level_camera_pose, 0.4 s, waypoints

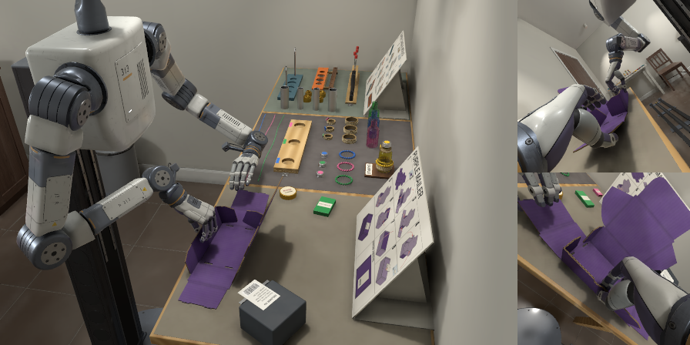R -189 893 1110, 0 100 0, 100 0 -9, 0, tips 15 39 123, 17 52 125, 5 50 123, -12 46 120, -28 51 109. L -102 882 1319, -16 67 -72, 15 74 65, 65, tips 15 -7 125, 21 -86 125, 4 -87 125, -12 -87 122, -27 -89 109. Base. Camera 1765, -2 53 85, 100 3 0
R453723527500600500600500491000t500500500i500500500m500500500r500500500l500500500 L474721580484567428515574565065t500500500i500500500m500500500r500500500l500500500 B500500500

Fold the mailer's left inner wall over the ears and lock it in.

R454725527497600500600503491000t498521491i503484493m500493496r500498499 L474713577483568428515574566064t499499500m500501500
